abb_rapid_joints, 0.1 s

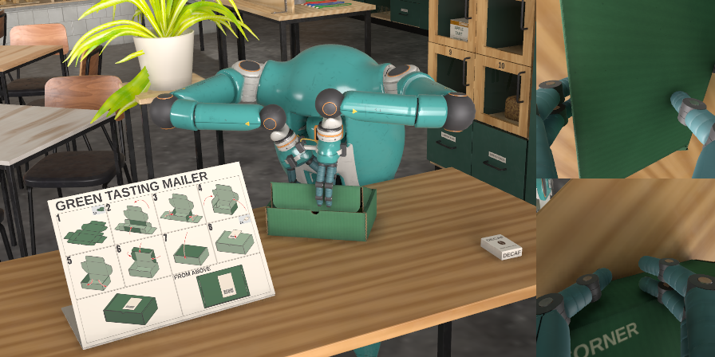R joints 106 48 -74 125 97 -63 3, 317 46 842, -23 40 -89, -2 91 42, 26, tips 0 -22 145, 12 21 147, -12 21 146. L joints 104 63 -62 113 101 -94 82, 441 121 888, -10 -8 -99, -99 -12 11, 89, tips 0 55 145, 12 -51 147, -12 -52 146. Torso joints 376. Base. Camera 2230 705 1608, -87 -36 -34, -37 93 -5
T_ROB_R: MoveAbsJ [105.7,48.3,-73.8,124.7,96.5,-63.0,2.9], vmax, fine, tool0;
T_ROB_R: g_MoveTo 26.3;
T_ROB_R: Set_thumb [0.0,-22.5,145.4];
T_ROB_R: Set_index [11.5,20.9,146.5];
T_ROB_R: Set_middle [-11.5,20.9,145.8];
T_ROB_L: MoveAbsJ [104.2,62.8,-61.7,113.5,100.9,-93.5,82.1], vmax, fine, tool0;
T_ROB_L: g_MoveTo 88.8;
T_ROB_L: Set_thumb [0.0,54.6,145.1];
T_ROB_L: Set_index [11.5,-51.0,146.5];
T_ROB_L: Set_middle [-11.5,-51.5,146.4];
Set_torso [375.7];
Set_base [0.0,0.0,0.0];

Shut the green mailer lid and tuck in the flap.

T_ROB_R: MoveAbsJ [105.7,48.2,-73.8,124.6,96.6,-63.0,2.9], vmax, fine, tool0;
T_ROB_R: g_MoveTo 26.5;
T_ROB_R: Set_thumb [0.0,-22.5,145.5];
T_ROB_R: Set_index [11.5,21.3,146.7];
T_ROB_R: Set_middle [-11.5,21.9,146.7];
T_ROB_L: MoveAbsJ [104.4,62.8,-62.1,114.3,99.0,-93.3,82.8], vmax, fine, tool0;
T_ROB_L: g_MoveTo 108.3;
T_ROB_L: Set_thumb [0.0,64.6,146.1];
T_ROB_L: Set_index [11.5,-65.0,146.5];
T_ROB_L: Set_middle [-11.5,-64.5,146.4];
Set_base [0.0,0.1,0.0];
